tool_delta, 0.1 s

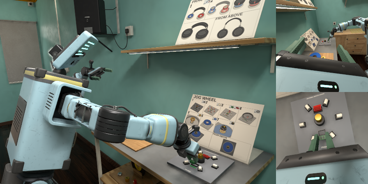R 228 479 799, 42 83 36, 66 -1 -75, 23. L -235 120 1309, 75 7 -65, -63 36 -69, 110. Base. Camera 538, -1 19 98, 100 5 0

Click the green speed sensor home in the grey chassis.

R499500502500500500477 L500500500500500500500 B500500500
